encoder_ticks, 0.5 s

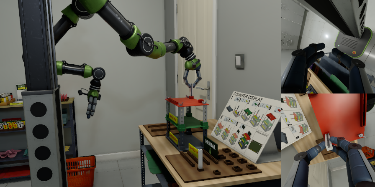R joints -37 48 50 -28 -74 -129, 656 152 317, -7 0 -100, -98 21 6, 5, tips 0 -12 145, 12 12 147, -12 9 146. L joints -2 -52 132 0 -98 -85, 75 132 196, -21 -64 -74, -24 77 -59, 17, tips 0 18 145, 12 -16 146, -12 -16 146. Torso joints 820. Base. Camera 107 -1148 474, 19 97 -14, 98 -19 -3
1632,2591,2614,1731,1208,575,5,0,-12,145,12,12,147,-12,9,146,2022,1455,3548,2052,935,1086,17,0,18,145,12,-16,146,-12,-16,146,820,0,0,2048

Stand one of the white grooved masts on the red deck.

1632,2592,2611,1730,1210,576,14,0,-17,145,12,17,147,-12,14,146,2022,1455,3548,2052,934,1085,17,0,18,145,12,-17,147,-12,-16,146,820,0,0,2048
